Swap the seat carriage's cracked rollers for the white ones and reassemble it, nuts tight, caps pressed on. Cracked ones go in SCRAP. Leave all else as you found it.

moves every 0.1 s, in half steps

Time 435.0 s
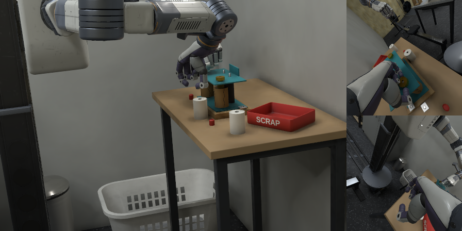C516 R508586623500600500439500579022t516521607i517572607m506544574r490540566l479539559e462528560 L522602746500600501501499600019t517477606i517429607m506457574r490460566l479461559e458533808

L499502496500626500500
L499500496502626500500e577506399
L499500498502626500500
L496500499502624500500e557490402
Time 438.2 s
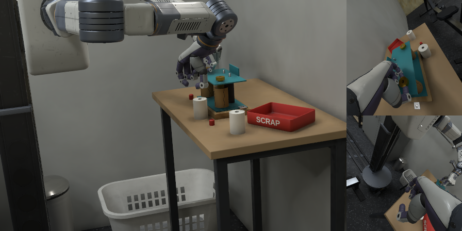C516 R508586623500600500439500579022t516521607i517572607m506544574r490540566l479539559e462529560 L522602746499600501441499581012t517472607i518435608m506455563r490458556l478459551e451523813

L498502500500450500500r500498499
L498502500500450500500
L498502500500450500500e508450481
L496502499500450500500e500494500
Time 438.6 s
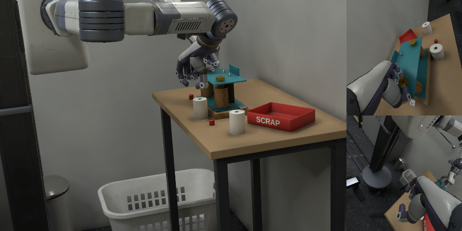C516 R508586623500600500439500579022t516521607i517572607m506544574r490540566l479539559e462529560 L522602747499600500418499558012t517472607i518435608m506455563r490457556l478459551e452511809

L498502500500452500500e492538519
L498502500500450500500e488556524
L498502500500444500500e491570522
L498502500500422500500
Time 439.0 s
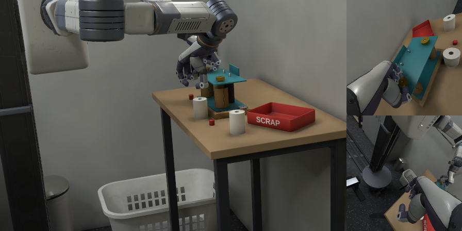C516 R508586623500600500439500579022t516521607i517572607m506544574r490540566l479539559e462529560 L522602747499600500405500533012t517472606i518435608m506455563r490457556l478459551e451519813

L498500500502398500500
L498500500502382500500
L498500500502378500500e567524440
L498500500500380500500
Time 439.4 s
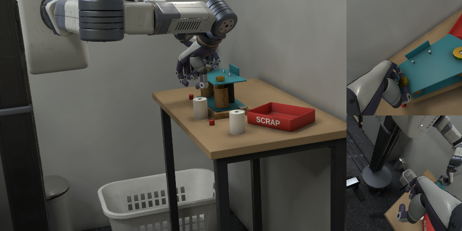C516 R508586623500600500439500579022t516521607i517572607m506544574r490540566l479539559e462529560 L522602747500600499411499455012t517472607i518435608m506455563r490457556l478459551e458527807

L499502498502380500500e573510416
L499502498502380500500
L499500498501378502500e560522417
L499502498501378502500e551518421
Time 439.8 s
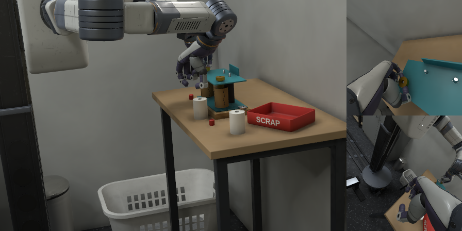C516 R508586623500600500439500579022t516521607i517572607m506544574r490540566l479539559e462528560 L521602746501600499468499405012t517472607i518435608m506455563r490457556l478459551e470530793

Re500498502 L500502498501380504500e544482416
L500500498501378504500e539474419
L500500498500386502500e526490440
L500500498500416502500
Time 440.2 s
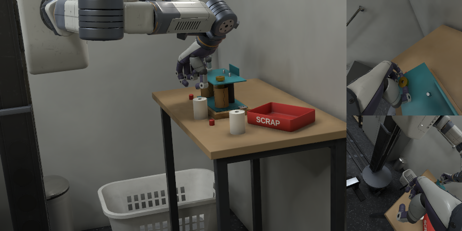C516 R508586623500600500439500579022t516521607i517572607m506544574r490540566l479539559e462528560 L521602746502600500541500409012t517472607i518435608m506455563r490457556l478459551e478527779

L497504493499450504500e513472460
L499502498499470504500e512414437
L500500500498472501500e507400434
L502498500498476500500e503436451
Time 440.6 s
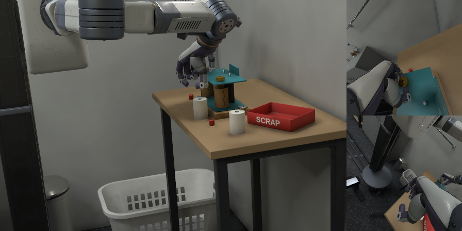C516 R508586623500600500439500579022t516521607i517572607m506544574r490540566l479539559e462528560 L521602746501600500560500420012t517472606i518435608m506455563r490457556l478459551e480516769

hold
L501500502500494502500
hold
hold
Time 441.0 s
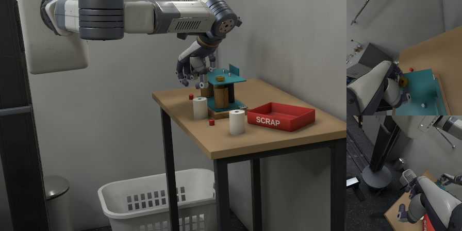C516 R508586623500600500439500579022t516521607i517572607m506544574r490540566l479539559e462528560 L521602746500600500564500423012t517472607i518435608m506455563r490457556l478459551e480514766

L500502500500510500500t502493497i501508496e498504510
L500502502500524500500t501497499i500504499e498510518
L499502504500560500500t500501500i500499500e492508535
L501502504500596502500t499503500i500498500e485510554
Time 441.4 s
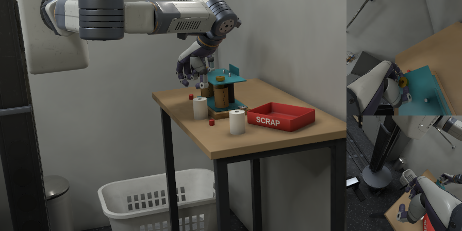C516 R508586623500600500439500579022t516521607i517572607m506544574r490540566l479539559e462528560 L521602746501600500542500409014t518474607i518434608m506455563r490457556l478459551e479515769

L501502504500618502500t498505501i500496500e478510571
L500500502500624500500t498504500
L500498502500626498500i500498500
L500498500500624500500t500500499i500498499m500501502r500501502l500500501
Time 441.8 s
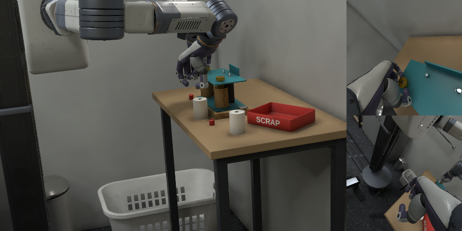C516 R508586623500600500439500579022t516521607i517572607m506544574r490540566l479539559e462528560 L521602747500600500463500407020t516478607i518430608m506455563r490457556l478459551e474514782

L502500500500624500500m500501506r500502504e452472573
L502500500498624500500t501499500m500501508r500503505l501502505e440496593
L501500502498624500500i499500500r500501506l500501503e429512603
L501500504500622500500m500500505r500500504l501502504e426530600
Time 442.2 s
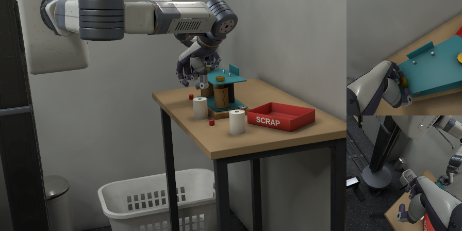C516 R508586623500600500439500579022t516521607i517572607m506544574r490540566l479539559e462528560 L522602746499600500407499463019t517477607i517429607m506457571r490459562l478460555e464512798

L503500503500620500500r500499503l501502503
L504500501498618500500m500500502r500500502l501501503e445492551
L504500501498592500500m500500501r500500502
L504498501499562498500
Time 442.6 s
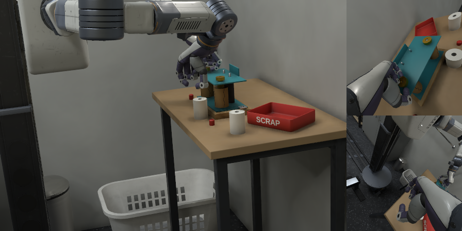C516 R508586623500600500439500579022t516521607i517572607m506544574r490540566l479539559e462528560 L522602747499600501405499531019t517477607i517429607m506457574r490459565l479461558e453511809

L502500500498544500500r500501501l500499501
L502500500498540500500e507458477
L502500500500538500500l500500501e513458472
L504500501500538500500e507482487
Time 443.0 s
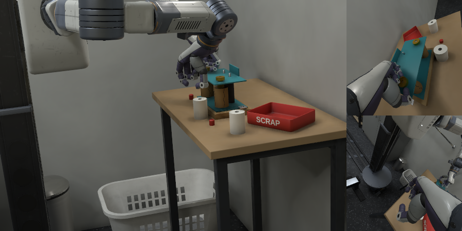C516 R508586623500600500439500579022t516521607i517572607m506544574r490540566l479539559e462528560 L522602746500600500416499555019t517477607i517429607m506457574r490460566l479461560e454505805

L504500499500540500500e494534519
L502500499500546500500
L498502500500550500500e476604552
L500500502500552500500
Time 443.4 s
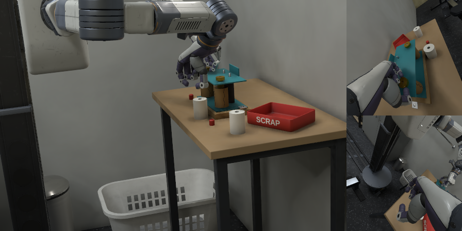C516 R508586623500600500439500579022t516521607i517572607m506544574r490540566l479539559e462528560 L522602746500600501433499574019t517477607i517429607m506457574r490460566l479461560e452515811

L500500502500554500500
L500500498500568500500
L499500498500588500500e529560480
L500502498500606500500
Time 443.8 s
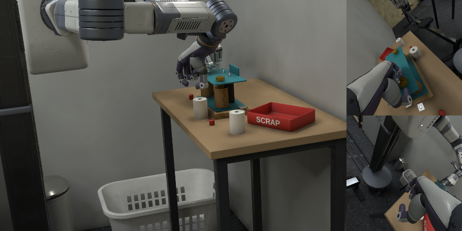C516 R508586623500600500439500579022t516521607i517572607m506544574r490540566l479539559e462528560 L522602746499600501470499595019t517477607i517429607m506457574r490460566l479461560e453529812

L501500496500618500500e566540437
L499502496500624500500e576526419
Re502502499 L499500496500626500500
L499498498500624500500
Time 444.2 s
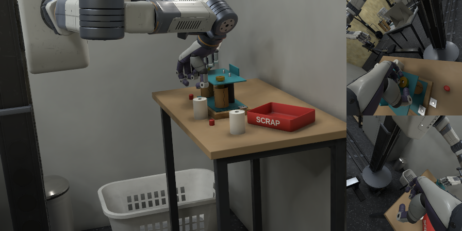C516 R508586623500600500439500579022t516521607i517572607m506544574r490540566l479539559e462528560 L522602746500600500555500584019t517477607i517429607m506457574r490460566l479461560e466535799

L496502499502626500500e567504398
L498500500502626500500
L498500501504628499500e547486410
L500500502504614499500
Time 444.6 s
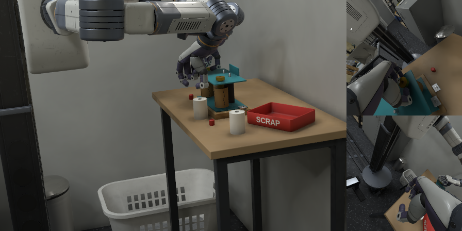C516 R508586623500600500439500579022t516521607i517572607m506544574r490540566l479539559e462528560 L522602745500600499599500517019t517477607i517429607m506457574r490460566l479461560e476536782

L500498502504592499500
L499500504502564499500
L500500502502534500500
hold
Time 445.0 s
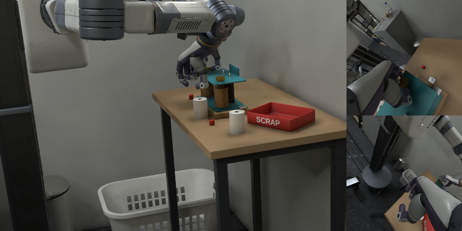C516 R508586623500600500439500579022t516521607i517572607m506544574r490540566l479539559e462528560 L521602746500600500598500480019t517477607i517429607m506457574r490460566l479461560e479534776

hold
hold
L500500500500496498500t500495499i500505500
L500500500500494498500
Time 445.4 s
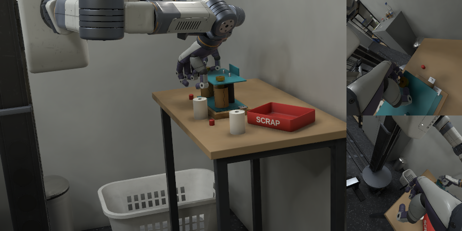C516 R508586623500600500439500579022t516521607i517572607m506544574r490540566l479539559e462528560 L521602745500600500598500481015t517475606i517432608m506457574r490460566l479461560e479534776

L502500500500488500500t500496500i500505500
L500500500500482500500t500502500i501505500e499498504
L500500500500462500500t500500499i500502499
L502500500500438500500t501496498i501505498m500500498r500499498l500499498
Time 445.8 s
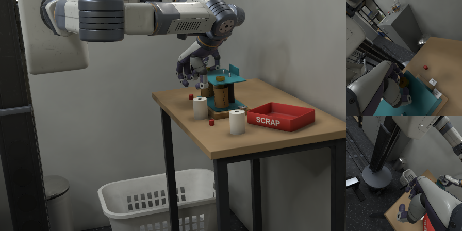C516 R508586623500600500439500579022t516521607i517572607m506544574r490540566l479539559e462529560 L521602745500600501600500498014t516475606i517435608m506457574r490460566l479461560e479534777

L504500501498412500500t501491497i501507496m500500497r500500497l501500497e482512543
L504500501500394500500m500500497r500500497l501500497
L503498503500384500500t501491497i501510496m500500497r500500497l501499497e459502579
L501498502500382500500m500500497r500500497l501500498
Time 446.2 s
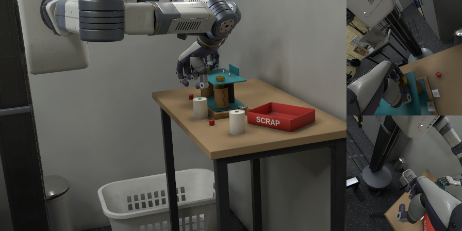C516 R508586623500600500439500579022t516521607i517572607m506544574r490540566l479539559e462529560 L522602745500600501578499562012t517472606i517435607m506457570r490460562l479460556e474536787

L501498502498382500500m500500497r500500497l500500498e437492596
L501500502499382498500i502510496m500500497r500500497l500500498
L501500502499380498500e425484592
L499500504500380498500m500500497r500499497l500499498
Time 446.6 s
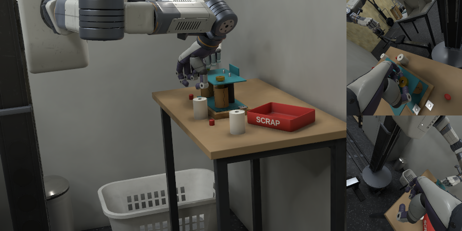C516 R508586623500600500439500579022t516521607i517572607m506544574r490540566l479539559e462528560 L522602746500600501512499599011t517472606i518435607m507457566r490460559l479460553e462534804

Re499510498 L499500504498386500500e434462563
L500498502498392500500
L500500502499410498500m500499498r499499499l500499499
L498500501500430498500
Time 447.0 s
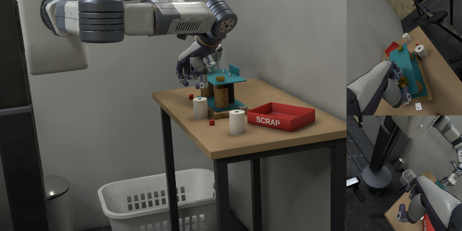C516 R508586623500600500439500579022t516521607i517572607m506544574r490540566l479539559e462529559 L522602746500600500449499586012t517472606i518435607m507456563r490459557l478459552e452526813

L500500500500446500500e497434493
L500500500500452500500m500499500r500498499e510416476
L500500500500452500500e516412465
L498500500500452500500e513434468
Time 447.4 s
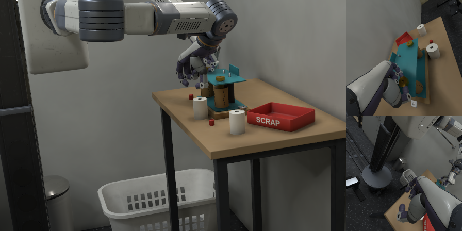C516 R508586623500600500439500579022t516521607i517572607m506544574r490540566l479539559e462529560 L522602747500600500425500566012t517472606i518435608m507455563r490457556l478458551e452512810

L498500500500454502500e502476490
L498500500500454502500e493520513
L500500500500452500500e490552524
L500500500500452498500e490558524
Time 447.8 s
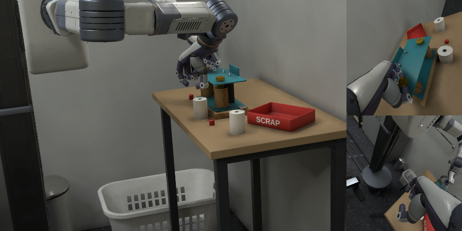C516 R508586623500600500439500579022t516521607i517572607m506544574r490540566l479539559e462529560 L522602747499600500409499540012t517472606i518435608m507455563r490457556l478458551e452512810

L500500500500438500500e495578521
L498500500500414500500
L498500500500390500500
L498500500502380500500
